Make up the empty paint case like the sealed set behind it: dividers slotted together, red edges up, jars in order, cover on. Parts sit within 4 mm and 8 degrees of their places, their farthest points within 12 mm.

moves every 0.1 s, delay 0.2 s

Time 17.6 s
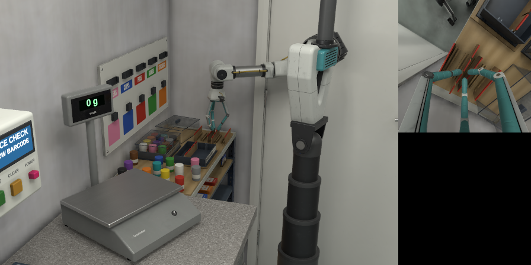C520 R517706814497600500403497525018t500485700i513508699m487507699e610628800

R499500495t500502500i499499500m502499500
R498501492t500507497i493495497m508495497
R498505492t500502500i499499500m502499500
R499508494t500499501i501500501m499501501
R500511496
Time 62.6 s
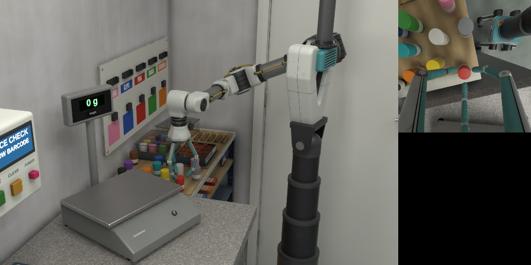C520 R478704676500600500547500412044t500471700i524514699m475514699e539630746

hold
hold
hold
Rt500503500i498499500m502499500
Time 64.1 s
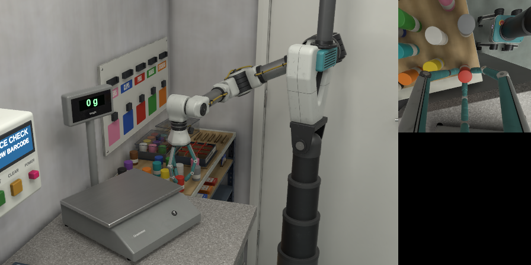C520 R478708677500600500547500412033t500479700i520512700m480512700e539632745

R501487499m511494496
R500474500i488491496
R501462503
R502452513e497476517
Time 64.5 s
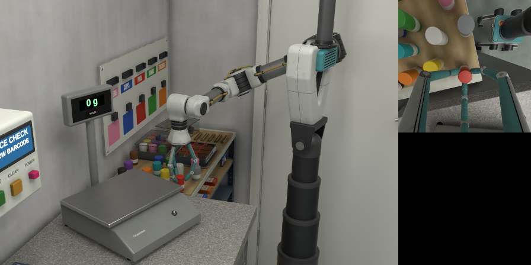C520 R478707676500600500547500412031t500480699i519512699m480511699e539631745

R503450525t500511497i486491495m513493496
R504462543t500512496i484490494m515492495
R506477556t500514496i483489494m516491495
R507492566t500513496
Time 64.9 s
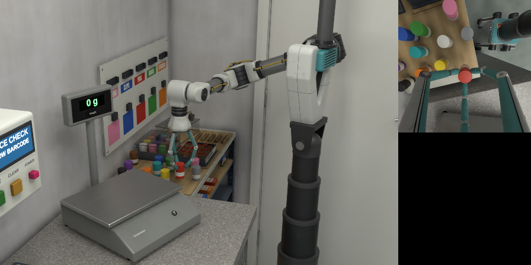C520 R478693680500600500547500412031t500480699i519512699m481511699e538624750

R508498570i482488493
R508501571
R507502571
R507502570t500508498i488491496m511494497
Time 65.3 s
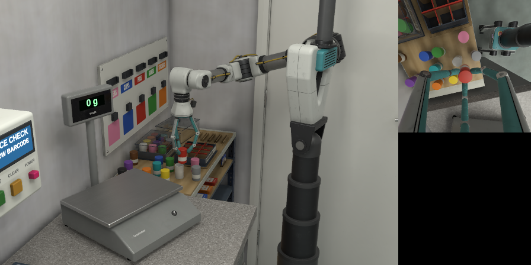C520 R480688701500600500547500412030t500480699i519512699m481512699e546621765

R507503570
R507502570
R507502570
R507501570
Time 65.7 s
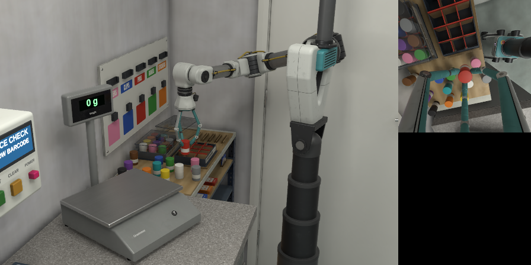C520 R483689725500600500547500412031t500480699i519512699m481512699e557620779

R507502570
R507502570
R507503568e526491519
R506504562
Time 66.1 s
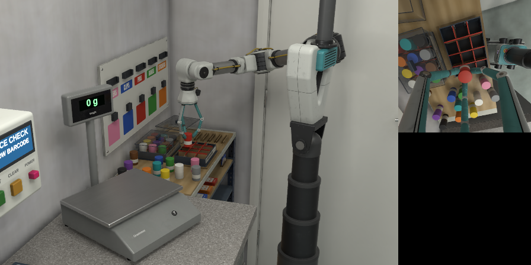C520 R485690749500600500547500412031t500480699i519511699m481512699e568618788

R506506552
R504509535
R503510520
R501507508
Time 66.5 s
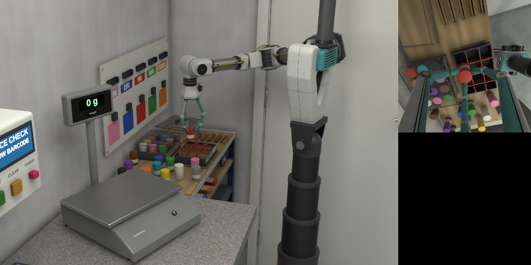C520 R487692771500600500547500412031t500480699i519511699m481512699e576616794

hold
hold
hold
hold
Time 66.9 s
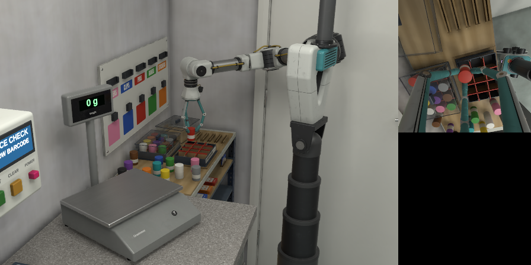C520 R488695777500600500547500412031t500480699i519511699m481512699e578617794

hold
hold
R500498497
hold
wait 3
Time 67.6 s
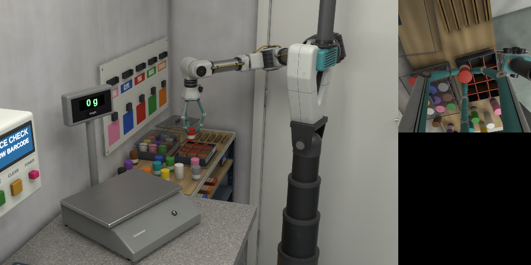C520 R488695776500600500547500412031t500480699i519511699m481512699e578617794

R500502499
R501506500
R501513500
R501519499499500500500
R501523499
R500524498
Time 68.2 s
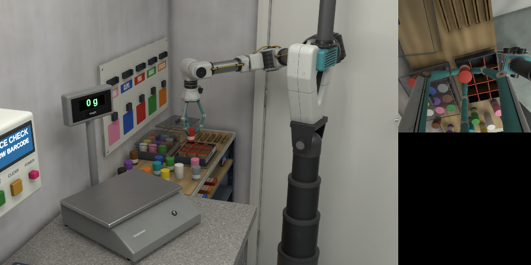C520 R488697777500600500547500412031t500480699i519511699m481512699e578617794

R500519499
R500514498
hold
hold
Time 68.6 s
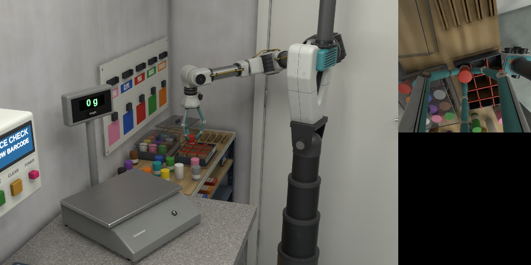C520 R488705777500600499547499412031t500480699i519511699m481512699e578621793

R501499499501500500500i487492495
hold
hold
hold
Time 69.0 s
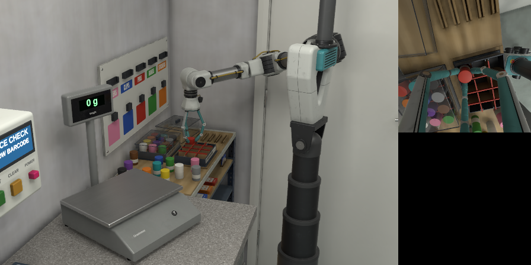C520 R488707777500600499547499412031t500480699i519511699m481512699e578622792

hold
R500499499t500506498i490494497m509495497
Rt500502499i497498499m503498499
R500500499t500499500i501500500m499500500
R500499498t500499500i501501500m499501500
R500495498t500498500i501501500m498501500
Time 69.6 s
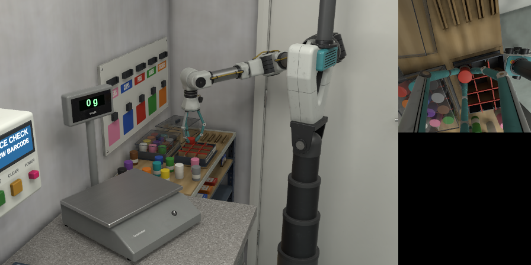C520 R488707777500600500547499412031t500479699i519512699m480511699e578622792

R500489498t500498500i502501500m498502500
R499482496500499500500t500494500i505502500m495503500
R497478491t500489500i509505500m491505500
R490480479500497500500i507504500m494503500
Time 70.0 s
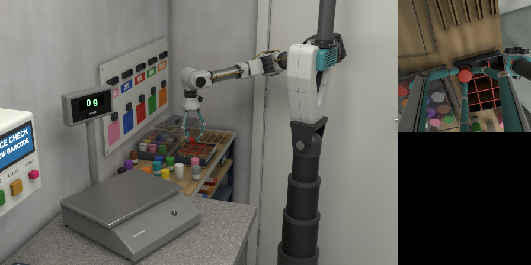C520 R488706777500600500547499412036t500477699i521513699m478513699e578622792

R484485465500495500500e479493491
R477491452500494500500i501500500m499500500e470498483
R473495444500493500500e464500477
R470498439500493500500
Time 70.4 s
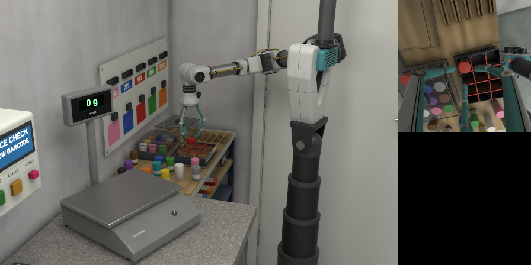C520 R485700772500600499549499413055t500466699i529517699m471517699e574620792

R470499438500493500500
R470499438500494500500
R470498438500494500500
R470498438500494501500
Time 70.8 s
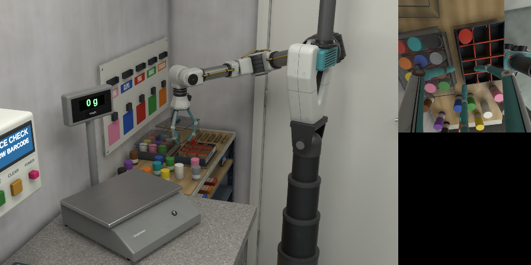C520 R475699753500600499556499417056t500466699i529517699m470517699e562620783

R470498438500493501500
R470499439501493501500
R471500441501493500500
R474502447501493500500e471496455
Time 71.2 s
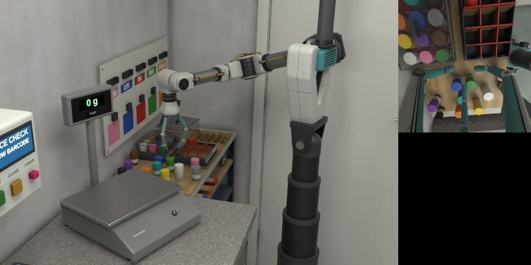C520 R465699732500600499562499422056t500466699i529517699m470517699e549621770

R479505456500494501500e477498462
R486507470500494501500
R493508483500495501500
R498506492
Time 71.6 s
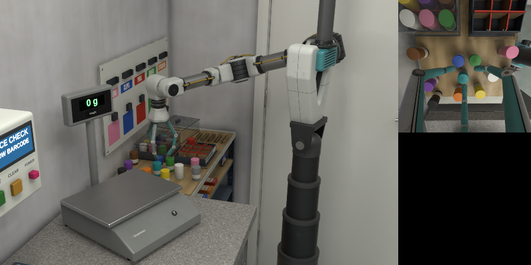C520 R456700714501600500568500427056t500466699i529517699m470517699e538620754

hold
hold
hold
hold
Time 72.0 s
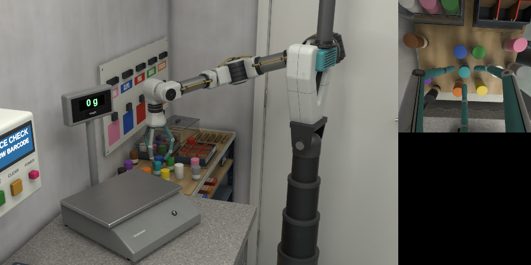C520 R454702710500600500571500430056t500466699i529517699m470517699e537621750

hold
R500499500
R501500500
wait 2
R500499499
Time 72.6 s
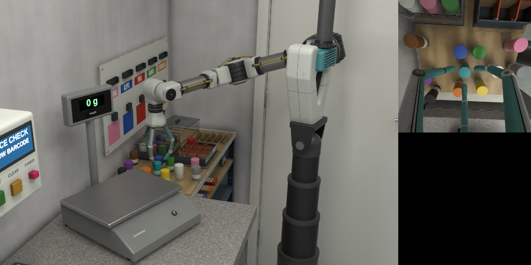C520 R454702710500600500571500430056t500466699i529517699m470517699e537621750

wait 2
R501506498t500502500i498499500m502499500
R501513498t500505500i496497500m504498500
R501517498
R500515498t500505500i496498500m504498500
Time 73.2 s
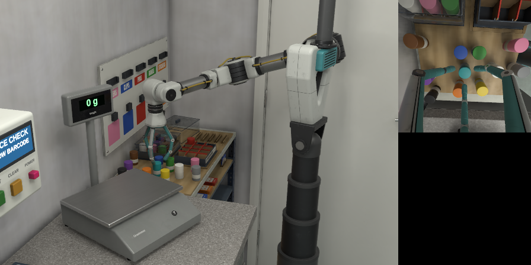C520 R454702710500600500571500430055t500466699i529517699m470517699e537621750

Rt500505500i496498500m504498500
R501504499i496498500m504498500
Rt500504500i496498500m504498500
R501499499t500504500i496498500m504498500
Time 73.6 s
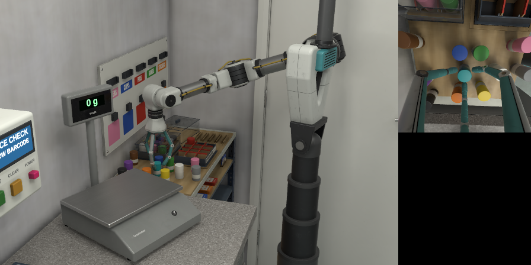C520 R454708710500600500571500430043t500473699i524514699m476514699e537624748

R500494499t500504500i496498500m504498500
R500487499t500504500i496498500m504498500
R501474500500501500500t500502499i497498499m503498499
R502462501500502500500t500507498i490494497m509494497
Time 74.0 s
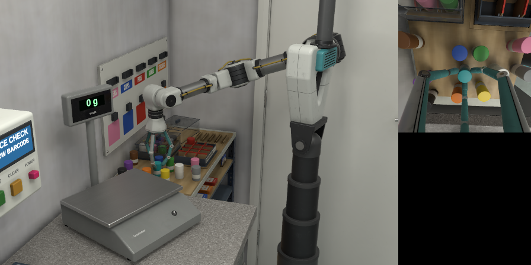C520 R454708710500600500571500430033t500478700i520512700m480512700e537624749

R506449506500504500500t500512496i484490494m516490494
R512443514500505500500t500514496i483490494m517490494e505474527
R521450527500506500500t500513496
R529464539500506499500
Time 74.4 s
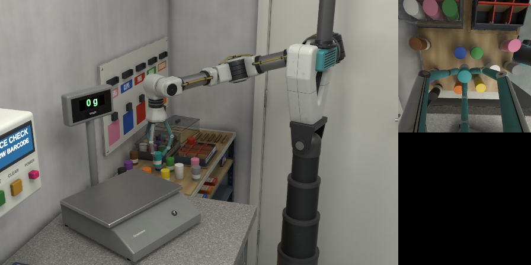C520 R455695711500600500569500428030t500479699i518511699m481511699e537619752

R536480549500506499500
R539490555500505499500i484490494
R541496557500505499500
R542497557500506499500
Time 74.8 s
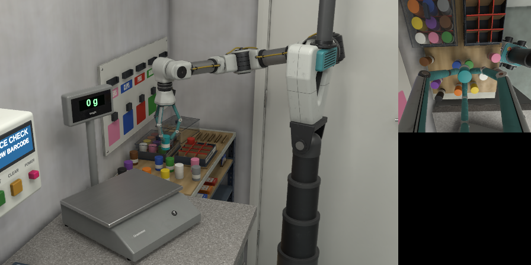C520 R464683725500600500564500423030t500479699i518511699m481511699e544614766

R542497556500506500500
R541497556500506500500e548497540
R541498556500506499500
R541499556500506499500
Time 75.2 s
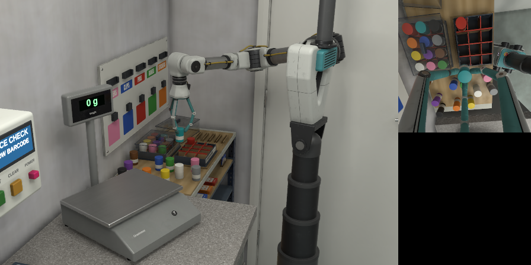C520 R478683745499600500559500419030t500479699i518511699m481511699e559615783

R540503554500506499500
R538509551500505500500
R529520540500505499500
R520529527501505499500
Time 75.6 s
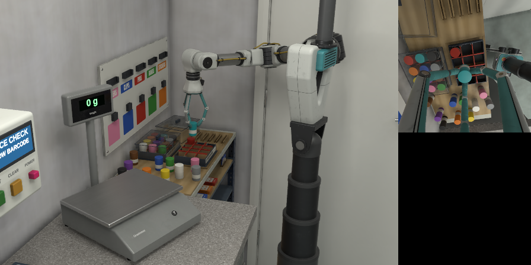C520 R492683764500600500553500415030t500479699i518511699m481511699e576614794

R510530512501505499500
R504522504501505500500
R502512500
hold
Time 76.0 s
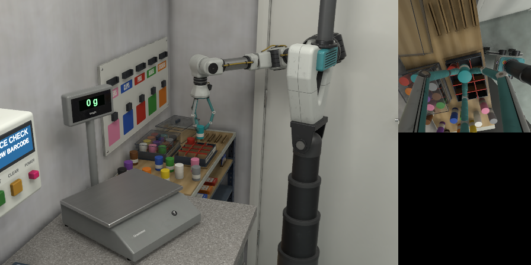C520 R498692773500600500548500412030t500479699i518511699m481511699e586617798

hold
hold
R500499498
hold
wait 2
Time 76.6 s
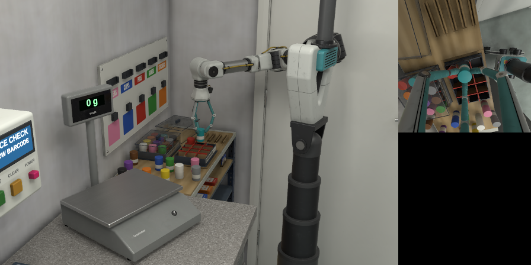C520 R499695774500600500546500411030t500479699i518511699m481511699e587618798

R500498498
Rt500512497i483490494m517489494
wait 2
R500502498
R500506499499500500500
R500514499
R501519499498500500500
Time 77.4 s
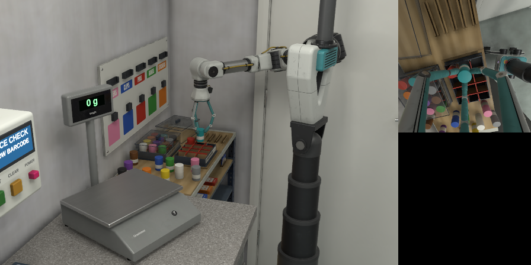C520 R499695773500600500546500411030t500479699i518511699m481511699e587618798

R501523499
R500523499
R500520498
R500514498
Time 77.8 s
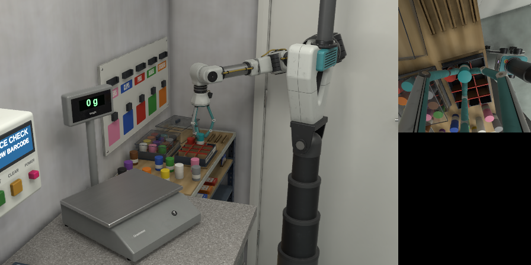C520 R499700773500600498546498411030t500479699i518511699m481511699e587621797

hold
R501502499
hold
hold
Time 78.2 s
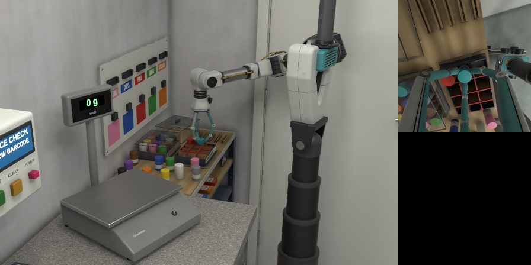C520 R499706773500600498546498411030t500479699i518511699m481511699e587624796

hold
Rt500509498i488493496m513492496
R500500498t500503499i496497499m504497499
Rt500499500i501500500m499500500e499497501
R500499498t500499500i501501500m499501500
R501494499t500499500i502501500m499501500
R500489498t500498500i502501500m498501500
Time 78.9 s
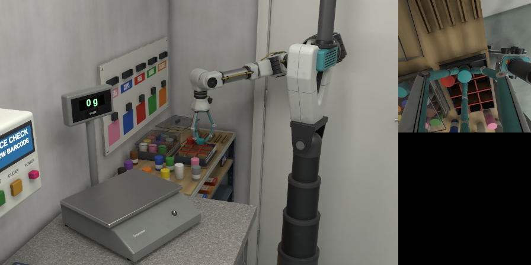C520 R499707773500600498546498411032t500478699i519511699m480511699e587624796

R498482497t500494500i505503500m496503500
R494478492500500501500t500490500i509505500m492505500
R485480482501500502500m493504500
R475485471501499503500
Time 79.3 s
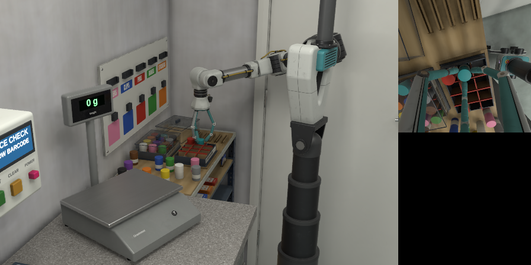C520 R498704773500600498546498411039t500474699i522513700m477513699e587622797

R464491461501499504500t500498500
R457495455500499504500
R454497451500499505500
R454498450500499505500
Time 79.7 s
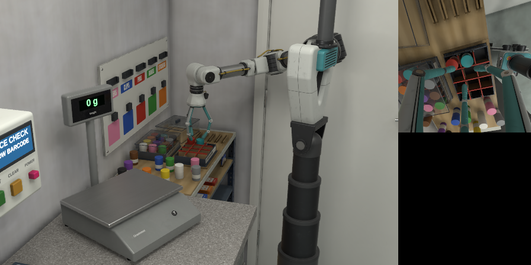C520 R491699766497600499547500412055t500466699i529517700m471517700e580621794

R454498450501499505500
R454498450501500505500
R453498450501500505500e460501465
R454499450500499506500e461499464
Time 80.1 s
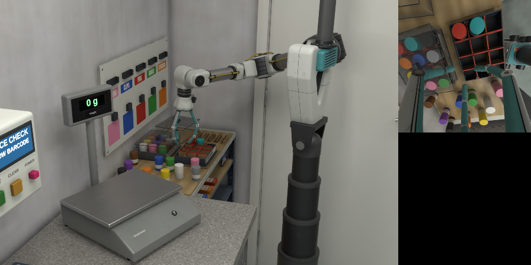C520 R475699750492600498548502412056t500465699i529517700m470517700e566624785

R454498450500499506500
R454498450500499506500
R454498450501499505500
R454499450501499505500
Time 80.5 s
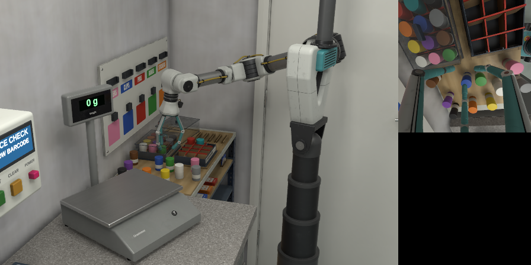C520 R459698733487599499548505413056t500465699i529517700m470517700e552624772

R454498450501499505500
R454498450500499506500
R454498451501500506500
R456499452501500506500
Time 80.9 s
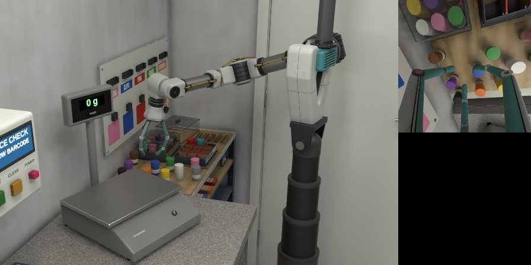C520 R443698717482598499549508413056t500465699i529517700m470517700e540623755

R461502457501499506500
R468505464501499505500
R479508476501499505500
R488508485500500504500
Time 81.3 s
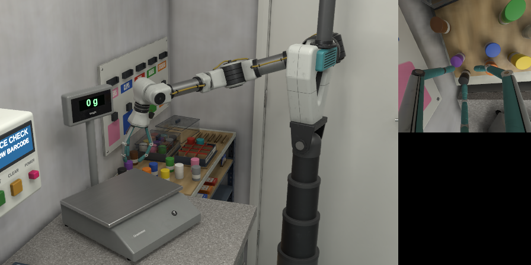C520 R427698701476597500549512413056t500465699i529517700m470517700e531621734

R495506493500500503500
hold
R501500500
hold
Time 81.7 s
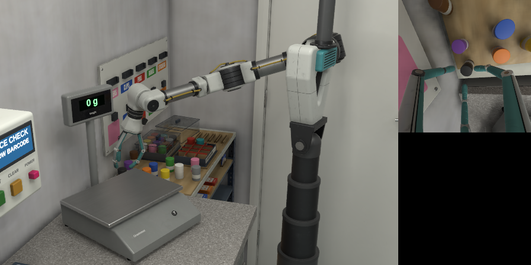C520 R421701694472596500549514414056t500465699i529517700m470517700e529621723

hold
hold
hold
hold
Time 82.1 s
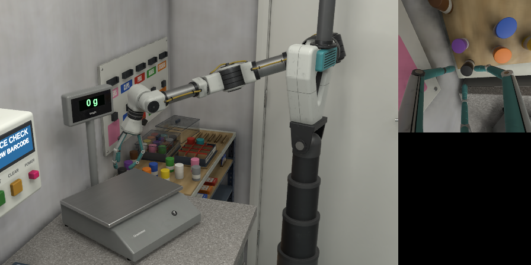C520 R421701694471596500549515414056t500465699i529517700m470517700e529621723

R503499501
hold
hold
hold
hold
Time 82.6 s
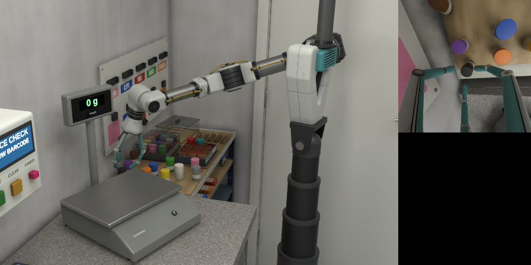C520 R421701695471596500549515414056t500465699i529517700m470517700e529621724

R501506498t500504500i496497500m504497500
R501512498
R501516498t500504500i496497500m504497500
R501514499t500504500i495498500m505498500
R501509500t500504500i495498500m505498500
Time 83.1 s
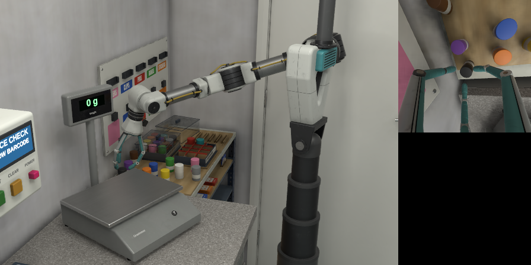C520 R421702695471596500549514414051t500468699i528516700m472516700e529622723

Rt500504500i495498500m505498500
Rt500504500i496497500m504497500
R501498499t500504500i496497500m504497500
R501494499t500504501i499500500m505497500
